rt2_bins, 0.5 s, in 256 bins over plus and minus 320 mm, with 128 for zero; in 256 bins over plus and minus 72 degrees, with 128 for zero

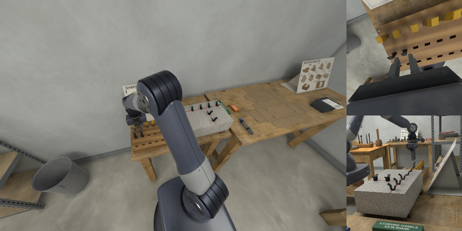R 507 218 89, 0 1 -100, -1 -100 -1, 26. Base. Camera 18 133 699, 65 -19 -74, -27 -96 0

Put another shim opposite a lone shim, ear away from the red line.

0 128 128 121 128 128 128 196 128 128 128
